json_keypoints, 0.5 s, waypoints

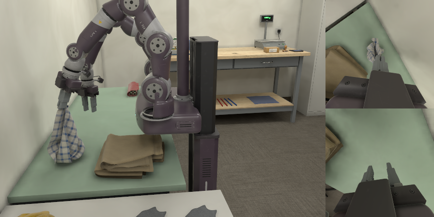R 399 -179 292, 0 0 -100, 89 -46 0, 40. L 431 139 419, 39 -4 -92, 68 -66 32, 3. Base. Camera 75 1228 759, -3 -95 -32, -100 4 -2
{"right": {"points": [398.0, -179.0, 412.0, 372.1, -164.7, 291.9, 425.0, -192.4, 292.1]}, "left": {"points": [384.9, 144.2, 529.7, 439.0, 131.3, 422.8, 423.8, 146.3, 415.7]}, "base": [0.0, 0.0, 0.000]}

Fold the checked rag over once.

{"right": {"points": [397.9, -178.7, 412.1, 372.0, -164.5, 292.0, 425.0, -192.1, 292.1]}, "left": {"points": [368.6, 117.1, 579.0, 441.0, 97.6, 484.7, 431.0, 114.9, 475.9]}, "base": [0.0, 0.1, 0.000]}
